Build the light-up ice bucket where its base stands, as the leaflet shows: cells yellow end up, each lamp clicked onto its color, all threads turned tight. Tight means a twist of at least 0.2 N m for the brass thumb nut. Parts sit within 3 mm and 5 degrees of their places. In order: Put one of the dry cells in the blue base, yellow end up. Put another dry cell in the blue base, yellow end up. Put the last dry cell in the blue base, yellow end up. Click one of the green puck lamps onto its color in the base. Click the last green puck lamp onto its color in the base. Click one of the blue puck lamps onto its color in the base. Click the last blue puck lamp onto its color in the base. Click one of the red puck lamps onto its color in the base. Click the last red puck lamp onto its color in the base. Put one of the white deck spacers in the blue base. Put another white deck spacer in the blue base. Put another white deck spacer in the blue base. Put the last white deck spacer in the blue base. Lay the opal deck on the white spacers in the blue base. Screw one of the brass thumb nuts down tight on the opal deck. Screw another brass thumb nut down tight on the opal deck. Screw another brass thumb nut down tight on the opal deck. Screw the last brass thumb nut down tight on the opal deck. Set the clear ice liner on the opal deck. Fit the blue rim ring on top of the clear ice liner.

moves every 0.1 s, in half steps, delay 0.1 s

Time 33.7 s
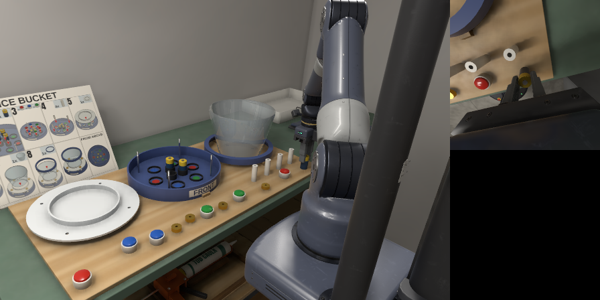C525 R579634522500600499571500570025e572513464

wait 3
R500482497
R500460497
R495430496
R484412495
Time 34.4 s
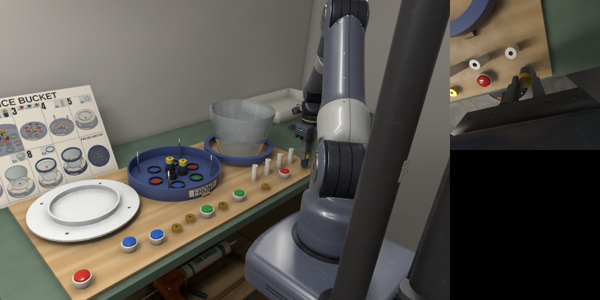C525 R579630522500600500571500570025e572511462

R457416487500498500500
R430430479
R411460474500498500500
R398480472500496500500
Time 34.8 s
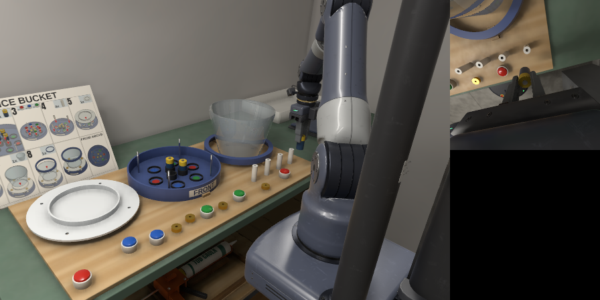C525 R570613519501600500571500571025e567503452

R396492470
R396496470499498502500
R398494472500498503500
R394494471499496502500
